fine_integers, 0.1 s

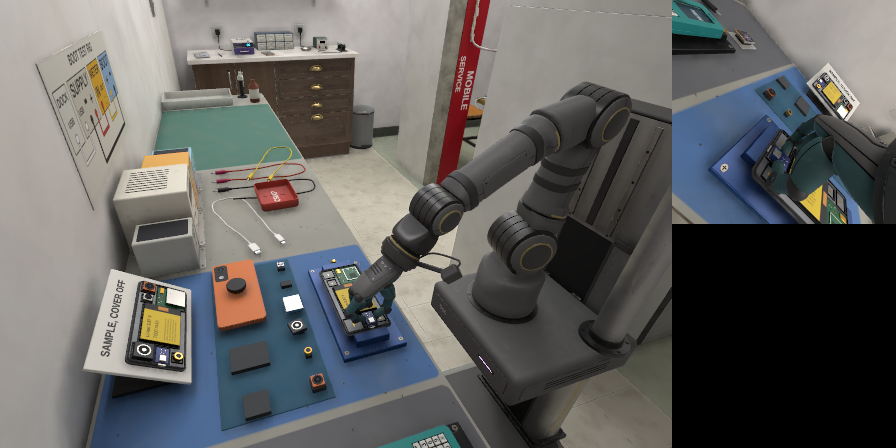R 421 66 27, 0 0 -100, 100 2 0, 7, tips 15 25 91, 15 51 92, 6 37 54. Base. Camera 616 469 503, -27 -80 -54, -95 32 1
42088,6631,2656,21955,22419,49,671,1461,2481,9058,1494,5109,9169,555,3715,5431,0,0,0

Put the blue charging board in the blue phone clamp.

42087,6603,2614,21944,22426,46,278,1461,2681,8958,1494,4909,9069,557,3666,5460,-1,-7,-3
